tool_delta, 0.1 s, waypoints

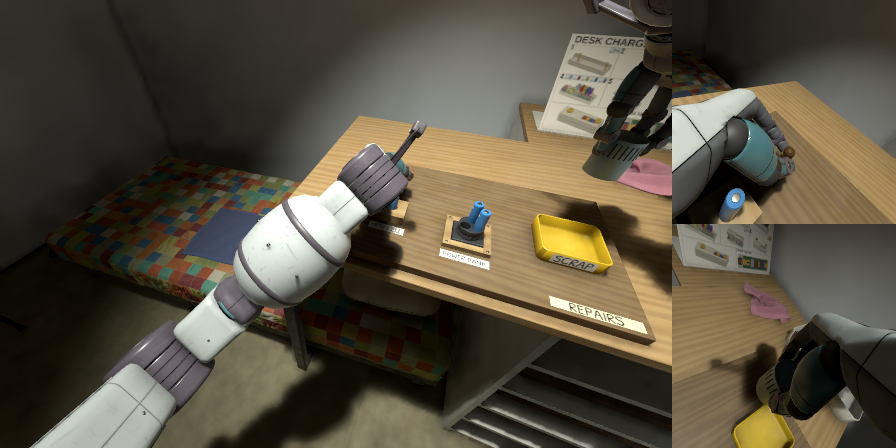R 488 225 442, -1 100 -1, 98 1 21, 48, tips 22 24 153, 31 92 155, 6 93 154. L 154 360 557, 69 57 44, 56 -4 -83, 2, tips 21 -42 153, 24 -74 155, 9 -55 79. Base. Camera 435, 0 69 73, 100 0 0

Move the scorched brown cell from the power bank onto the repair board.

R500500500500500500485t503529493i498482496m501490497 L499500501500500500499t500501500m500500500 B500500500
